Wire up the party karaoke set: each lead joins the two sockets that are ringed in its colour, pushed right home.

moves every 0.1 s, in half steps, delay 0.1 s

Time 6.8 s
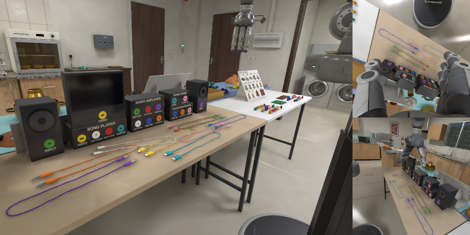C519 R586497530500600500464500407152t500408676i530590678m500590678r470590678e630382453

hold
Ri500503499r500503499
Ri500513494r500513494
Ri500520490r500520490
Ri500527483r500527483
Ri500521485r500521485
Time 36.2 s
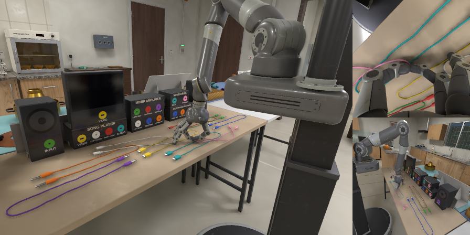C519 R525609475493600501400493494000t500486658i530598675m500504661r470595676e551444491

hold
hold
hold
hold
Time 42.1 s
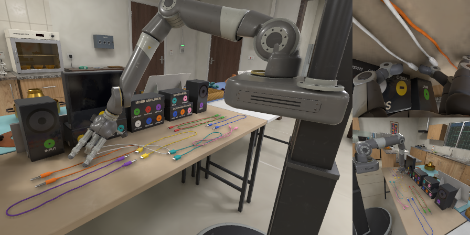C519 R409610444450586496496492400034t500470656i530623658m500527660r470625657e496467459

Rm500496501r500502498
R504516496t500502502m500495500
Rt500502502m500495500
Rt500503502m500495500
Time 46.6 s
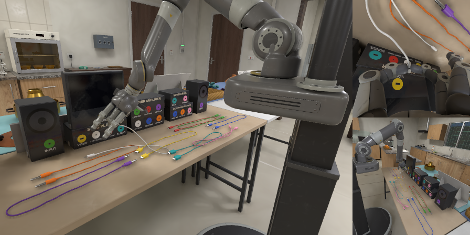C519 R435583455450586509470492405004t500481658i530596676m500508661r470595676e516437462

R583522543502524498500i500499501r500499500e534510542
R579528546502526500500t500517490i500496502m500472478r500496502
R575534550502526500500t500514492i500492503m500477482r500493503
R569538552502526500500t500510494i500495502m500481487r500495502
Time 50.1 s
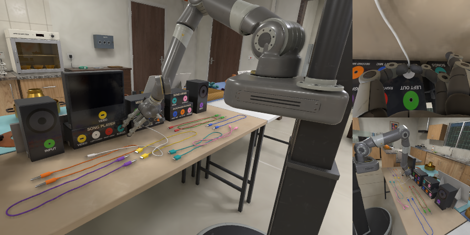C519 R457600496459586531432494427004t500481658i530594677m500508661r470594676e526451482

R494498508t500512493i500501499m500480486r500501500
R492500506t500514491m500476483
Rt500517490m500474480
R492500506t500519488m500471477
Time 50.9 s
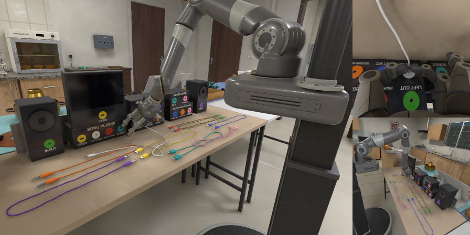C519 R456600496459586531432494427004t500481658i530595676m500508661r470595676e525451482

hold
R498500502t500516490m500473480
R500500500t500506497m500490494
Rt500499500m500501500
Rt500498500m500502500
R502504500500498498500t500496500m500504500
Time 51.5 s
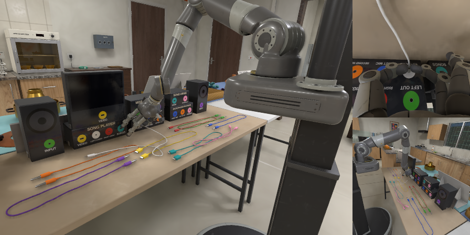C519 R456600496459585532432494427004t500480658i530595676m500508661r470595676e525451482

R504508498500494496500t500495500m500505500
R504510498500492496500t500495500i500514493m500510499r500515492
R502510500500494498500t500499500i500520489r500520489
Rt500502500r500522486
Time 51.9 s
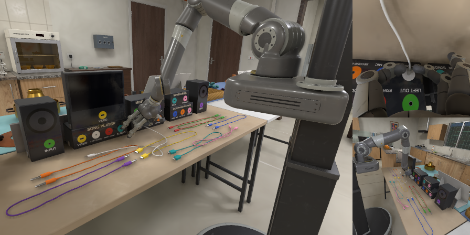C519 R457602496459586530435496424017t500476658i530602672m500516661r470603672e525451482

Rt500503500i500515490r500515489
Rt500507500i500513490m500495499r500511491
hold
Rm500495500
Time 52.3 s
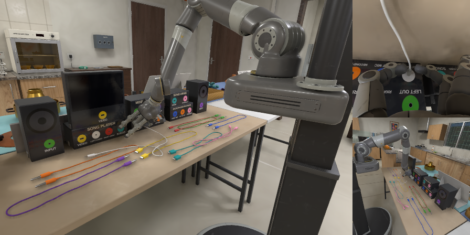C519 R457602496459586530436496424013t500480658i530623659m500517660r470623659e525452482

Rt500504500m500495500
Rm500495500
Rt500504500m500495500
Rt500499500m500499500
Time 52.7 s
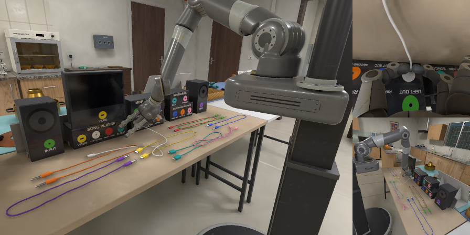C519 R457602496459586530435496424004t500484658i530624658m500511660r470624657e525452482

Rt500508495i500499501m500487492r500497503
R500500500t500516489i500495504m500475482r500493506
Rt500522485i500491507m500468474r500493506
Ri500492506m500469475r500492506
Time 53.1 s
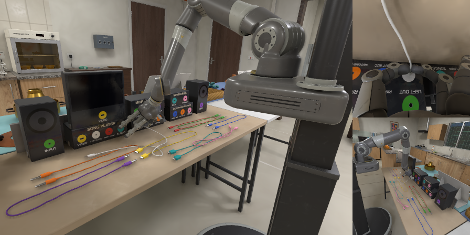C519 R457602496459586530435496424000t500486657i530620661m500509659r470620661e525452482

R498500498i500492506m500469476r500492506
R496498500t500520487i500492505r500492506
R494498504i500492505r500492505
R494498508502498500500i500492505r500492505e502502502
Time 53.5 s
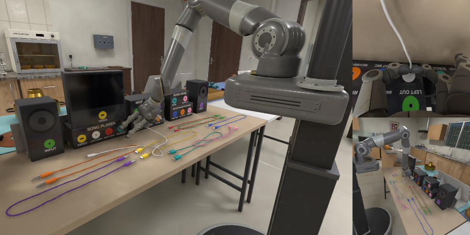C519 R457602496459587529435496424000t500486657i530611667m500508659r470612667e524452482

R494500508i500492505e502502502
R493500510i500492505r500494504e498502500
R488500509i500493504r500495503e496502498
R486498509e494500496
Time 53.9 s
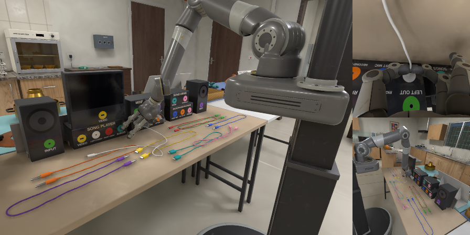C519 R457602497459587530436496424000t500487656i530601674m500509659r470603673e525452482

R485496511r500499500e494498494
R485494513e496496494
R485494515i500499500r500499500e496496494
R485494519r500497501e498496496
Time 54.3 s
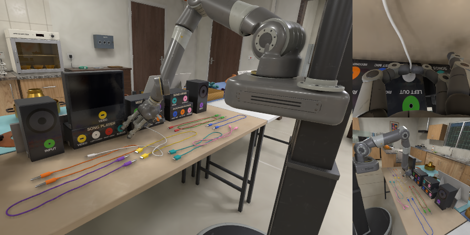C519 R456602497460587529435496424000t500487656i530598676m500509659r470600674e524452482

R483496521e496498496
R481496521i500498501r500496501e494500496
R483496517e496498496
R481494517e494498494
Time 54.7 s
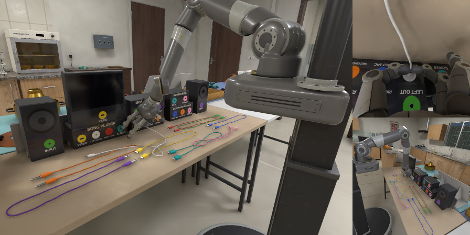C519 R456602498460587529435496424000t500487656i530596676m500509658r470596676e524452482

Re494498494
hold
hold
R487496515
R490496509500500500500
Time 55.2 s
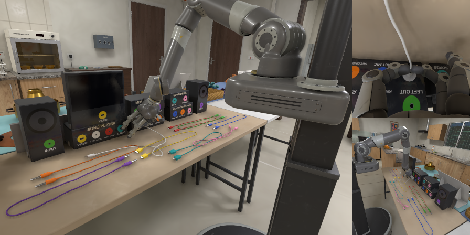C519 R456602498460587529435496424000t500487656i530595677m500509658r470595676e524452482

R496498504
R500500500
R502500498
R504500498
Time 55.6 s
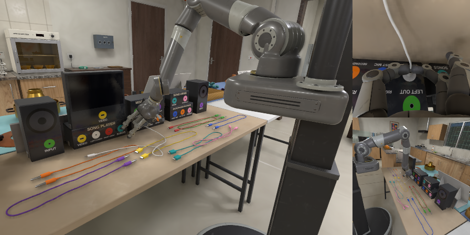C519 R456602498460587530435496424000t500487656i530595677m500509659r470595676e524452482

hold
hold
R502500498t500518488i500503498m500472479r500503499
R500498498t500507495i500514492m500487491r500514493
R504488494t500494500i500517491m500506499r500518490e508490500
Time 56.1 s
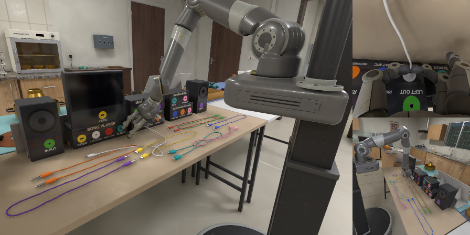C519 R456602498460587529435496424000t500486657i530596676m500509659r470597675e524452482

R507474484500498502500t500489501i500521487m500514501r500521486e516480499
R506460466504490506500t500489501i500517488m500515501r500518487e528476504
R501452454509480512500i500511491m500510502r500511492e541478514
R493458448509472516500t500497501i500507494m500503501r500506495e543490522
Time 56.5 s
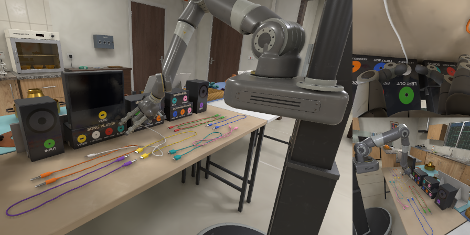C519 R457596492456585529440496420022t500476658i530620661m500522660r470622660e527448482

R485464447507468516500i500503497e542500526
R479470443507468516500e536508526
R477472441507468516500t500501500e531514524
R472476439505466514500
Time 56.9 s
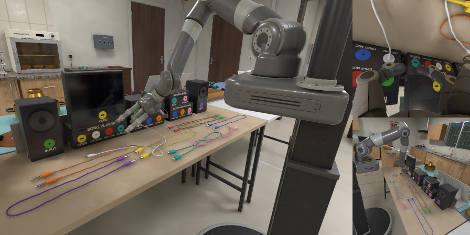C519 R453588482442578523458495410025t500475658i530624657m500523660r470625657e535447486

R468478440501466514500
R464482438499466512500
R462486438500464508500
R460492438500464502500e496512506
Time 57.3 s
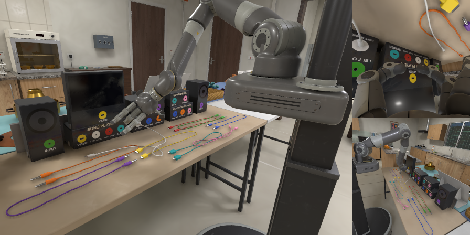C519 R446583467431572508483494402024t500475658i530624657m500523660r470625657e539450489

R458494438498464500500e490514503
R456498440498464496500e478512495
R455502441498464492500e467510488
R453506443499466490500e457510480
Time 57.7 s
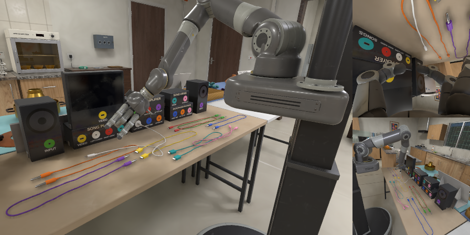C519 R436582451433572486514494401024t500475658i530624657m500523660r470625657e535452489

R455512447501468488500
R455518451501468486500
R455524456503468484500
R456530460505468484500
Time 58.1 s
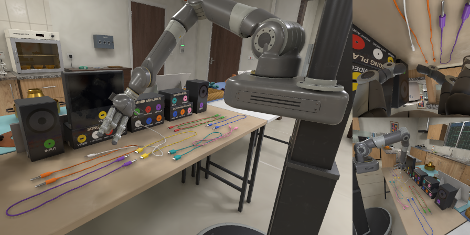C519 R427585441443578472535493407024t500475658i530624657m500523660r470625657e524455483

R460536466507470484500
R469542478507478486500
R477542487506484492500
R488530493504492496500
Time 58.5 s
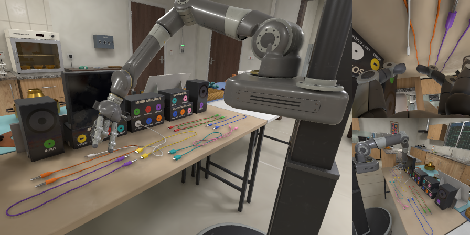C519 R418593433460585466554491416024t500475658i530624657m500523660r470625657e511462475

R496518498
hold
hold
R500500500
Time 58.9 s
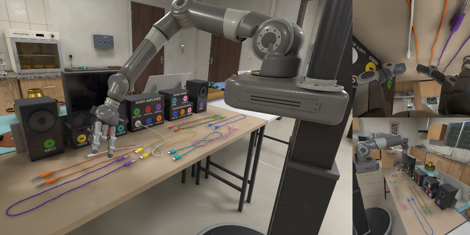C519 R417598432463586465557491418024t500475658i530624657m500523660r470625657e507466473

hold
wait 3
R500510502
R498522502
R498536502500502500500
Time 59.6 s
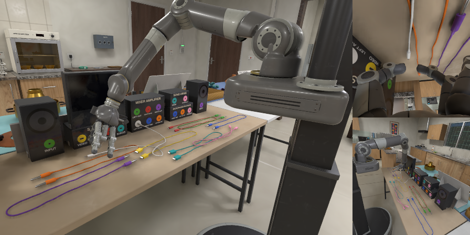C519 R417598432463586466557492418024t500475658i530624657m500523660r470625657e507466474

R498544502500504500500
R498542502
R498532504
R500520502
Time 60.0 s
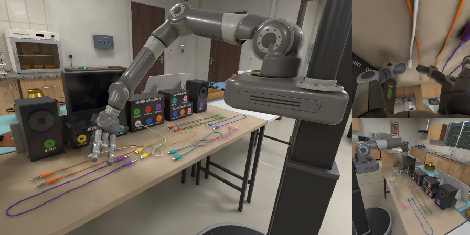C519 R416607433463586466555491417024t500475658i530624657m500523660r470625657e505474474

R500512500
hold
Rt500499501
Rt500503501m500495500
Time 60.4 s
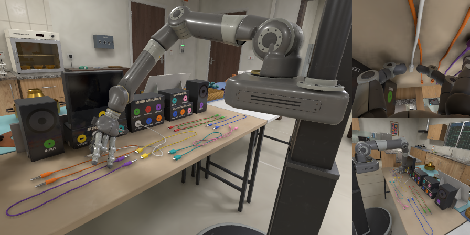C519 R416610433462586467555492417023t500477657i530625657m500523660r470625657e504476474

hold
Rt500503501m500495500
Rt500503501m500495500
Rm500495500
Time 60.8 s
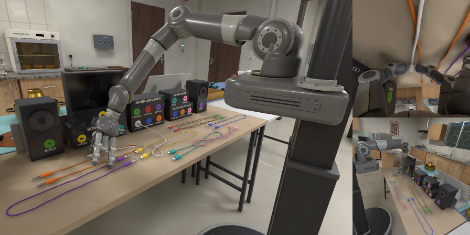C519 R416610433462586467555492417017t500479657i530625657m500519660r470625657e504476474

Rt500503501m500495500
Rt500503501m500495500
Rt500503501m500495500
Rt500503501m500495500
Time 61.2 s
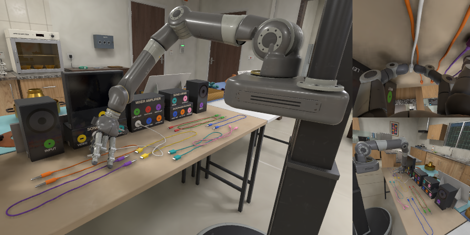C519 R416610433462586466555492417010t500482657i530625657m500515660r470625657e504476474

Rt500503501m500495500
Rt500499500m500499499
R502508500t500502499i500498502m500494497r500497502
Ri500495504r500495504
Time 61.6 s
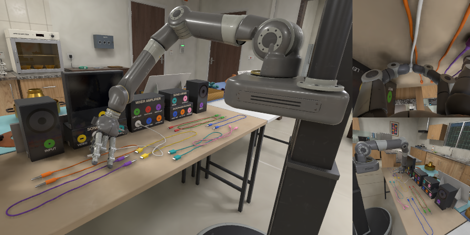C519 R416610433462586466555492417005t500484658i530625657m500513660r470625657e505475474

Ri500495504r500496504
Rt500503499i500495504m500493498r500497503
Ri500495504m500493497r500496504
Rt500504498i500495505m500492496
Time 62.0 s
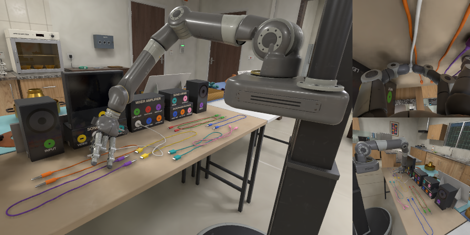C519 R416610433462586466555492417005t500484657i530622659m500512660r470621661e505476474

hold
R502502500t500505498i500493505m500491496r500500499
R502494500i500497502m500490495r500501499
R500482500t500506497i500497502m500489494
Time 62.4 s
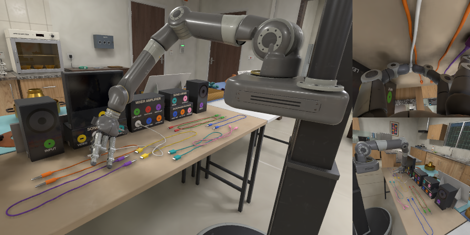C519 R416610433463586466555491417005t500484657i530620661m500512660r470617663e505476474

R498470502t500507496i500494504m500488493r500503498
R500460500t500508496i500494505r500502498
R502452500i500493505m500487493r500499500
R500454500i500492505m500486492r500496503
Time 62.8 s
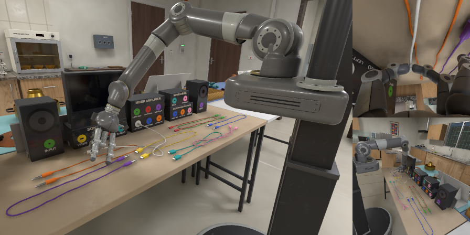C519 R416604433462586466555491417004t500484658i530615665m500512660r470617664e506470474

R500468500t500509495i500493504m500485492r500492505
R500484500t500510495i500492505m500484491r500492505
R500494500t500510494i500492504m500484490r500492505
Rt500511494i500492504m500483490r500492505
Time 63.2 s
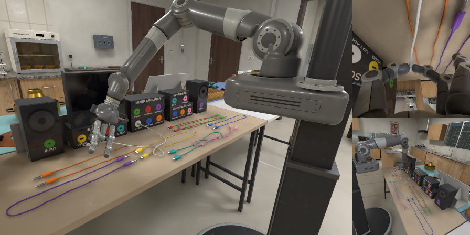C519 R416596433462586466555492417004t500484658i530606671m500511661r470609669e508465474

Ri500494503m500483489r500492505
Ri500495502r500493504
R500492500
R502478500
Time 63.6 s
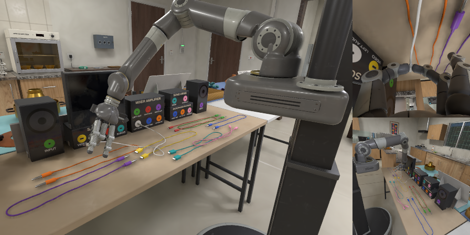C519 R416596433462586466555491417004t500484658i530597675m500511661r470600674e508465474

R506468500500508500500
R514468497500520500500
R518474497500530500500t500512493i500500501m500481488r500498500
R520484499500534500500t500514491m500478485
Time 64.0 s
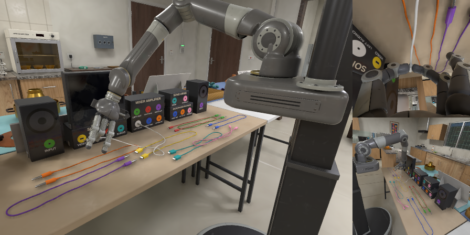C519 R418590433460586469549491413004t500484658i530595675m500511661r470598675e509457471

R520494499502534500500m500477484r500498500
R522500501502536498500t500516490i500501499m500476484r500501500
R522506501502536498500i500503498m500475483r500502499
R522510503502536500500i500505498r500504498
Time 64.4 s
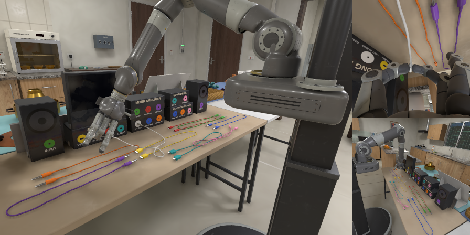C519 R422588433453586481524492403004t500484658i530595676m500511661r470596675e507446461

R520514505502536500500t500517489i500505498m500474482r500504498e479484445
R516514505502536498500m500473481e477490445
R514516507502536498500t500518488m500473480e475494441
R512518507502536500500e472498439
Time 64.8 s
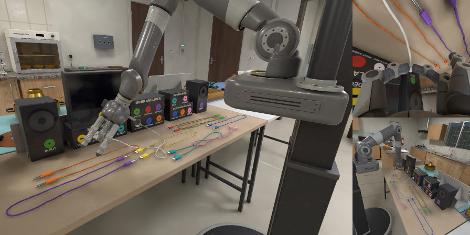C519 R426591434450587493499492400004t500484659i530601674m500511661r470600674e503442449

R511520509502534500500m500471479
R509520512502534498500
R505518514502536498500t500519487i500499500m500470478r500499501
R499518512502536498500
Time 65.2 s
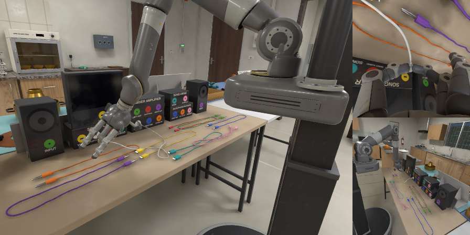C519 R429595437451587509469493405004t500484659i530601674m500511661r470601673e497443437

R497516514502536498500t500520486i500498501m500469476r500498501
R493514518502536498500
R489512519502532500500t500521485i500498501m500468475r500498501
R483508521502526500500e485520443
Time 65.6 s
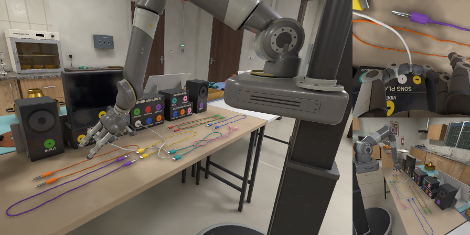C519 R428599441456587521447494416004t500484659i530600674m500511661r470599674e492446422

R481506523502518498500t500522484i500498501m500467473r500498501e488520459
R483502519e493514478
R485500515t500521485i500497501m500468475r500497501e496508492
R487500515t500518487i500494502m500472479r500495502e496506498
